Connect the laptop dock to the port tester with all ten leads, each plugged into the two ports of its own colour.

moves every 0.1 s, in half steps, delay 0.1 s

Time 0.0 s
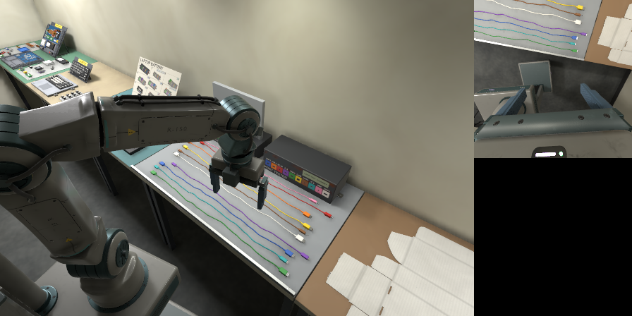C541 R501626359500600501590501457110e423555319

hold
B505500505
B517500516
B533501533
R501502507 B548502548
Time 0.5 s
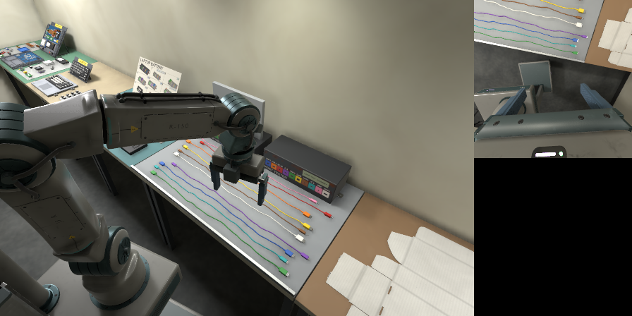C541 R502626367500600501592501460110e426555325

B556503557
R498500504 B558503557
B553503552
B543502540
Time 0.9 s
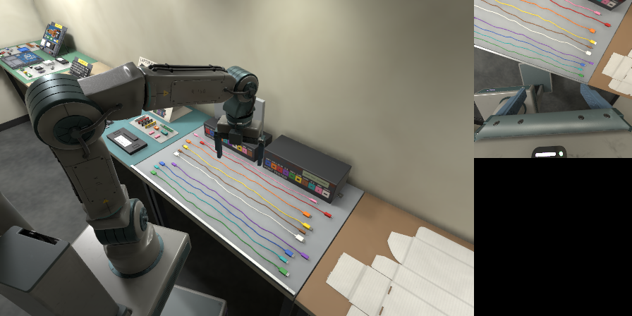C541 R502626404500600501597501475110e434555349

R500500497 B527501525
B511500507
R502498493 B503500490
R500498494 B504500473
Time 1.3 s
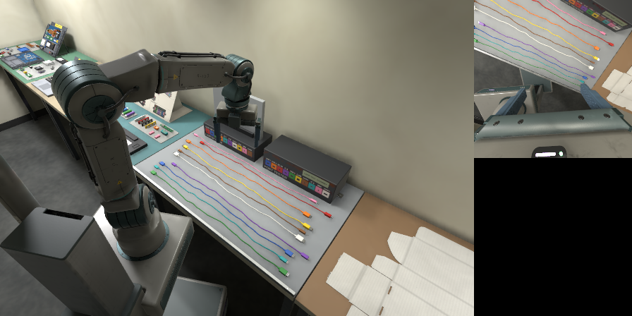C541 R501626414500600501598500479110e435555357

B509500457
R501502501 B513500444
B516499434
B518499426
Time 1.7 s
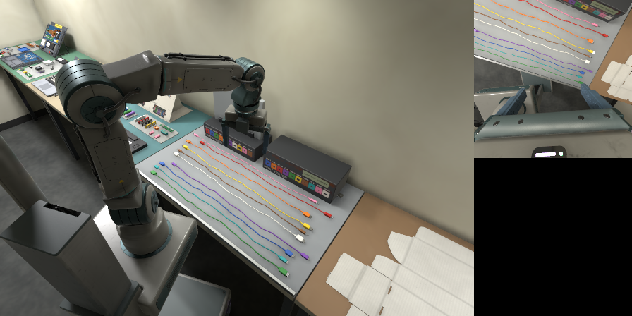C541 R510626406500600501594501466110e436555359

B519499422
B518499422
B517499426
B515499433
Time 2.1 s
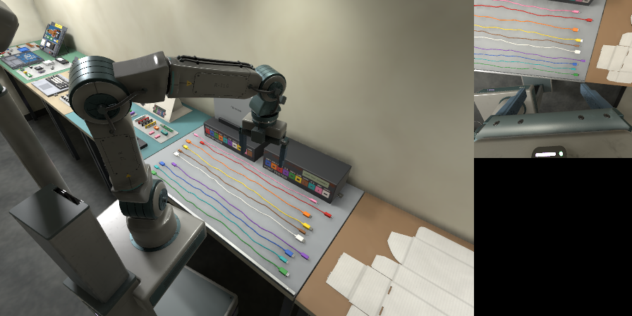C541 R521626393500600501584501446110e439555363

B513499445
B510500459
B506500476
hold
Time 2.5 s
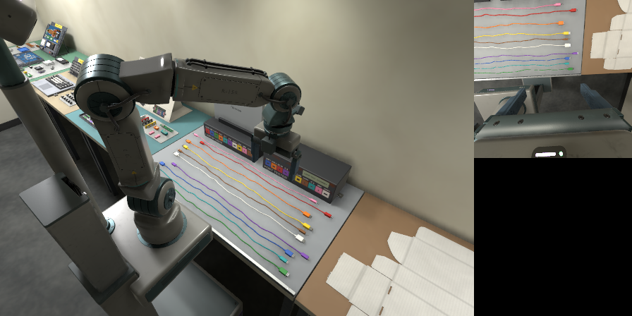C541 R526627384500600501577501436110e441555364

R499498501
hold
hold
hold
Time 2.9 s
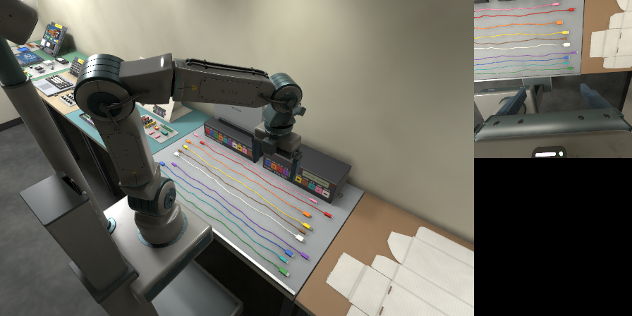C541 R526626384500600501577501436110e441555364

hold
R488510525500494500460
R474520554500486500460
R463530581500480500460
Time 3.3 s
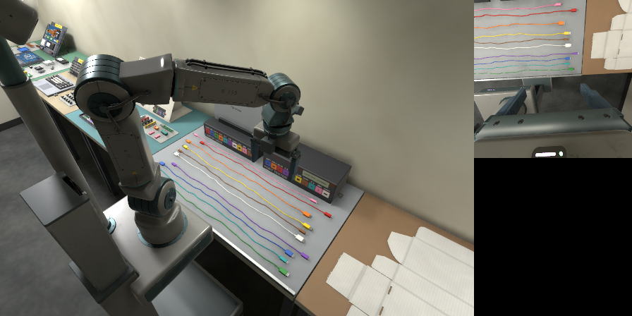C541 R523628389500600501580501440080e441555363

R457534592500478500460
R454538597500476500463
R452538599500476500500
R454538597500476500500
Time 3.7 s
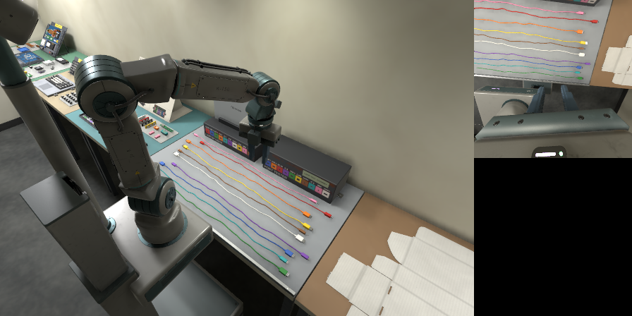C541 R514636408500600500588500453033e441555365

R454538597501476501500
R454536597501476501500
R454536597501476499500
R452538599501476499500
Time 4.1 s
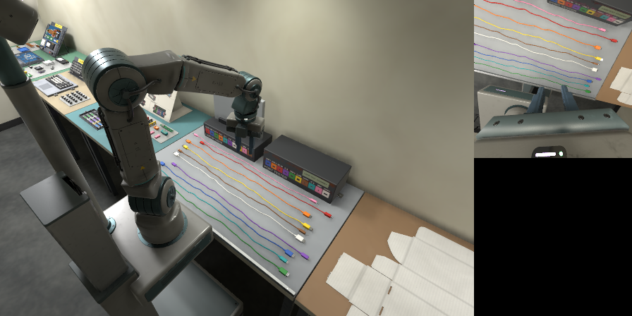C541 R505643428500600500595500469033e443553373

R452538599501476501500
R454536597501476501500
R454536597500476500500
R454536597500476500500
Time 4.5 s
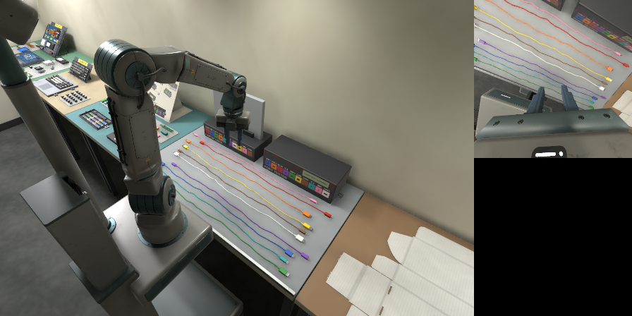C541 R495651448500600500599500485033e444553388

R454538597500476500500
R454538597503476500500
R454538597503476500500e485518584
R454536597501476501500
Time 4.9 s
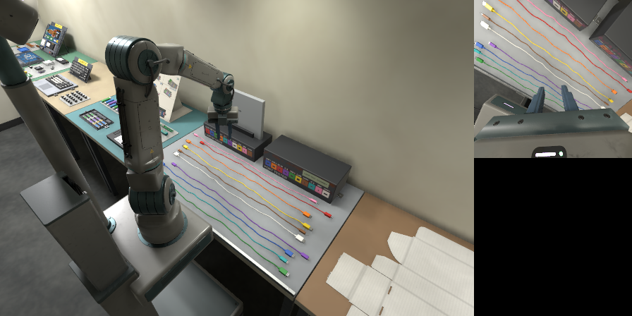C541 R485658468500600501600500502033e442556405

R452538599500476500500
R454538597500476500500
R454538594500476500500
R454538597501476501500
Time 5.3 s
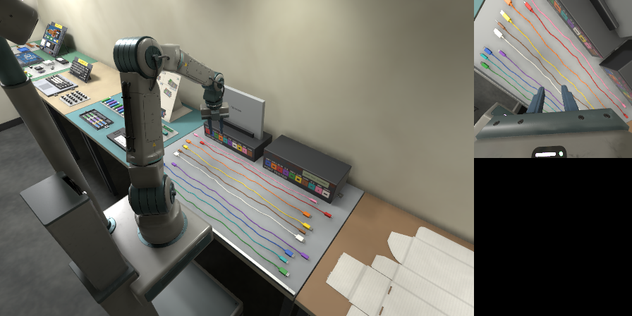C541 R475666487500600500598500519033e439562422

R454538597503476500500
R454536597501476499500e483544573
R454536597500476500500e482550574
R454538597500476500500
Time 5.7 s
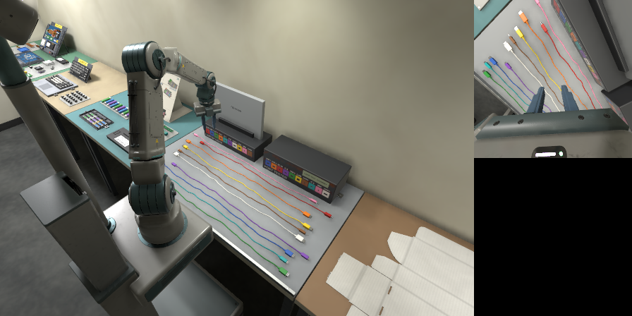C541 R466674507500600500593500536033e436571438

R454538597501476501500
R455538596503476500500
R455538596503476500500
R455542596500476500500
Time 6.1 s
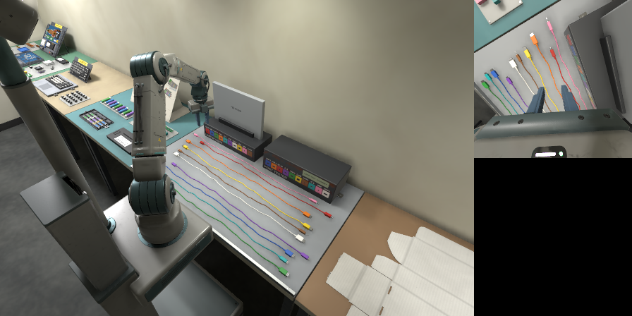C541 R456682527500600500586500551033e434584452

R455544593500476500500
R456552590500476500500
R458558588503476500500
R463570581503476500500
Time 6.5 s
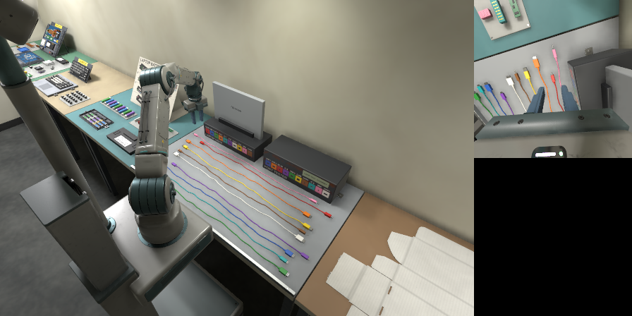C541 R447692546500600499576500565033e434602465

R468576568501476501500
R478572544500482500500
R489560524500486500500
R497534508
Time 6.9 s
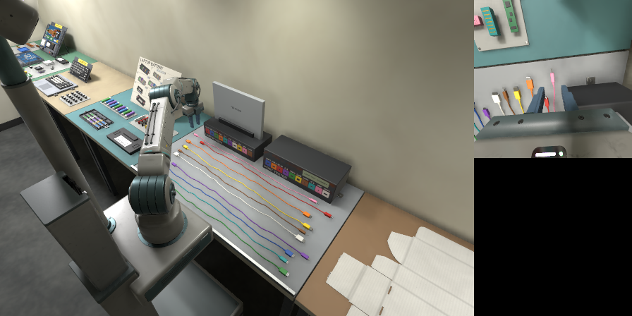C541 R442706556500600499566501575033e434621473

hold
R501498501503500500500
R501498499
hold
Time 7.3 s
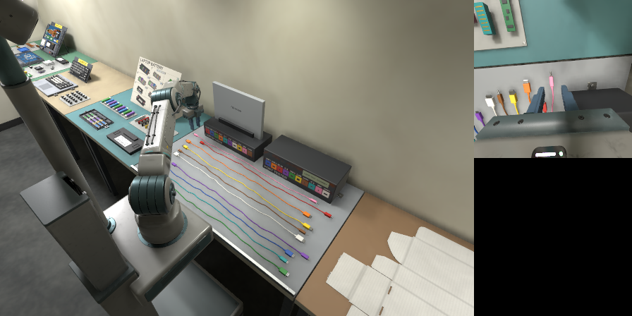C541 R442708556500600500565500576033e434621473

hold
R497522497500500500484e491510503
R496542493e487518507
R497548494e493522507
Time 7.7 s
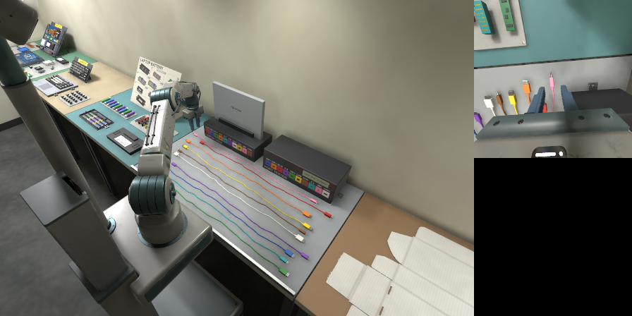C541 R441712555500600500565500576017e433623473

R500536497
R501532499
R501530499
R500524500
